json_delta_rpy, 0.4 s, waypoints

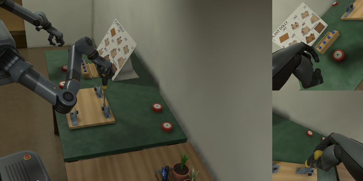R 559 -213 1037, 2 -1 -100, 81 -58 2, 24, tips 20 27 126, 25 67 126, 6 68 121, -14 43 56. L 494 374 945, 1 1 -100, -86 50 0, 8, tips 17 -29 107, 25 -64 109, 6 -44 75, -13 -40 67. Base. Camera -149 -1535 2022, 47 67 -58, 85 -52 9

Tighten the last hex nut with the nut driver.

{"right": {"position": {"x": -1.5, "y": -1.7, "z": 4.2}, "rotation": {"roll": -0.2, "pitch": 0.8, "yaw": 6.2}, "grip": 0.09, "thumb": {"thumb_x": 4.8, "thumb_y": 42.1, "thumb_z": -18.1}, "index": {"index_x": -1.9, "index_y": -23.5, "index_z": -8.4}, "middle": {"middle_x": 0.0, "middle_y": -18.7, "middle_z": -8.7}, "ring": {"ring_x": 0.1, "ring_y": 0.0, "ring_z": -0.1}}, "left": {"position": {"x": 0.8, "y": -1.0, "z": 0.0}, "rotation": {"roll": 0.0, "pitch": 0.1, "yaw": 0.0}, "grip": 0.09, "thumb": {"thumb_x": -0.1, "thumb_y": -0.1, "thumb_z": 0.0}, "index": {"index_x": 0.2, "index_y": 0.0, "index_z": 0.0}, "middle": {"middle_x": 0.0, "middle_y": -0.2, "middle_z": -0.1}, "ring": {"ring_x": 0.0, "ring_y": 0.0, "ring_z": 0.1}}}
